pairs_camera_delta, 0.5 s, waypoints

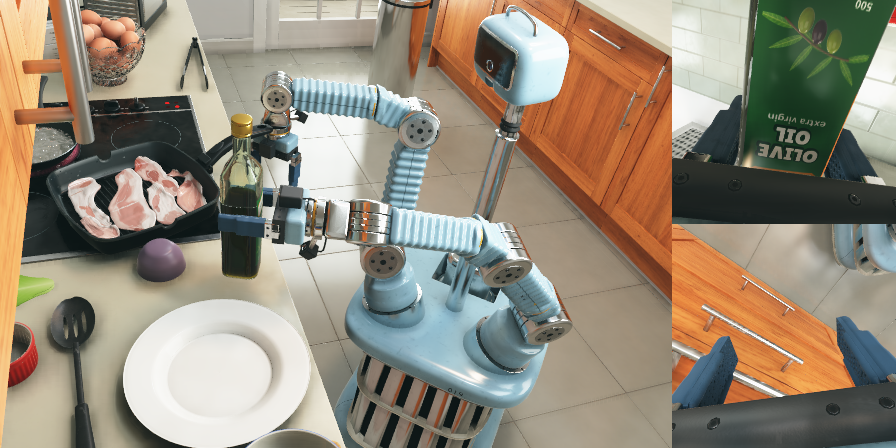R -148 -112 1461, -9 78 62, 89 35 -30, 94. L -169 -25 980, -99 -11 -1, -6 62 -79, 66. Camera 1670, 10 -78 -62

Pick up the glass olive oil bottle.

R: position x=+21 y=+4 z=-1 rotation rx=-0.8 ry=+5.8 rz=+4.7 grip=-32 | L: position x=+25 y=+1 z=+0 rotation rx=-1.0 ry=-0.9 rz=-1.3 grip=-10
